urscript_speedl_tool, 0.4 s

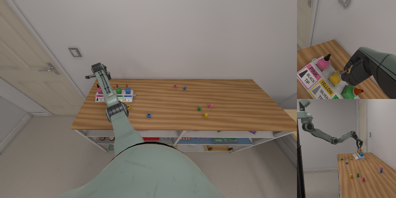R -380 610 685, 0 100 0, -26 0 97, 3, tips 19 40 148, 21 70 150, 8 54 76, -13 52 67. Base. Head 5 50. Camera 758, 0 77 64, 100 0 0

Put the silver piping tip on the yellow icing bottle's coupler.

speedl(in_tool([0.000, 0.001, 0.027, -0.01, 0.00, 0.00]), a=5)
rq_move(255)
set_thumb([0.003, 0.000, 0.001])
set_index([0.000, 0.000, 0.000])
set_middle([0.000, 0.000, 0.000])
set_ring([0.000, 0.000, 0.000])
set_base([0.000, 0.000, 0.000])
set_head([0.00, 0.00])
